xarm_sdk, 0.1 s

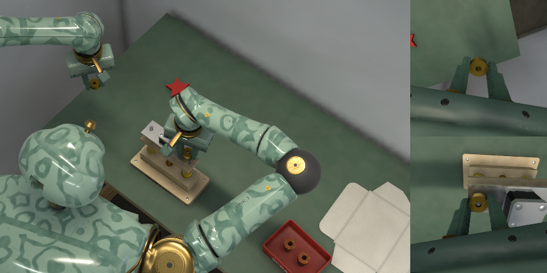R 417 -165 193, 0 0 -100, 7 100 0, 27. L 506 119 239, 1 0 -100, -57 82 -1, 26. Base. Camera -310 -382 1578, 49 12 -86, 31 -95 4
right.set_servo_cartesian([417.0, -164.6, 192.9, -180.0, 0.2, 176.1])
right.set_gripper_position(206)
left.set_servo_cartesian([505.8, 119.5, 238.9, -179.7, 0.3, -145.2])
left.set_gripper_position(204)
base.move(0.0, 0.0, 0.0)

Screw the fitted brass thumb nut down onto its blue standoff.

right.set_servo_cartesian([417.5, -164.4, 192.4, -179.9, 0.2, 145.1])
right.set_gripper_position(0)
left.set_servo_cartesian([506.1, 119.7, 238.9, -179.7, 0.3, -145.2])
left.set_gripper_position(0)
